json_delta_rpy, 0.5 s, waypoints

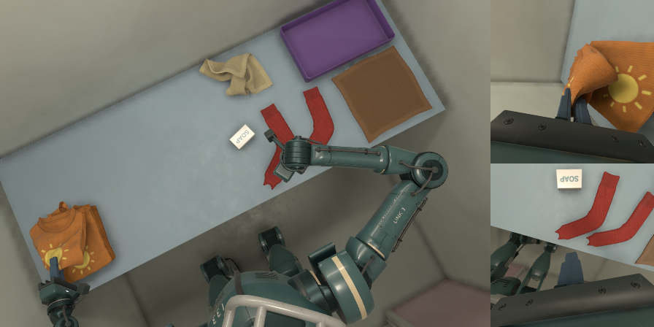R 358 -258 1022, 1 0 -100, 50 -86 1, 0. L 410 485 959, 89 0 -46, -46 0 -89, 6. Base. Camera 293 -84 2061, 12 -6 -99, -45 -89 0

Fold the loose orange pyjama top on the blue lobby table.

{"right": {"grip": 0.02}, "left": {"position": {"x": 14.5, "y": 21.5, "z": 12.7}, "rotation": {"roll": 0.0, "pitch": -1.9, "yaw": -0.1}, "grip": 0.05}}
